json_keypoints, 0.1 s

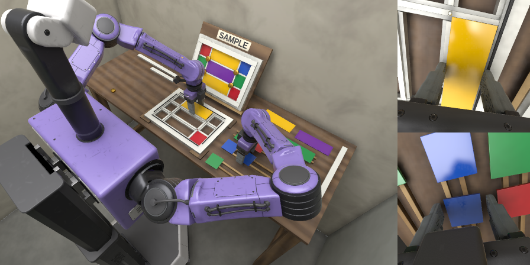R 461 -258 24, 0 0 -100, 100 -3 0, 68. L 524 58 34, 5 -4 -100, 100 3 5, 54. Base. Camera -51 -449 819, 47 40 -79, 65 -76 0
{"right": {"points": [460.3, -258.6, 144.2, 416.8, -257.1, 24.0, 504.8, -259.7, 24.3]}, "left": {"points": [517.4, 62.5, 153.4, 561.0, 58.6, 35.6, 486.7, 56.7, 31.7]}, "base": [0.0, 0.0, 0.000]}

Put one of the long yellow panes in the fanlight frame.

{"right": {"points": [459.5, -258.8, 142.2, 436.1, -257.9, 22.0, 484.2, -259.3, 22.3]}, "left": {"points": [517.0, 62.9, 153.3, 565.8, 59.3, 35.7, 480.6, 56.9, 31.4]}}
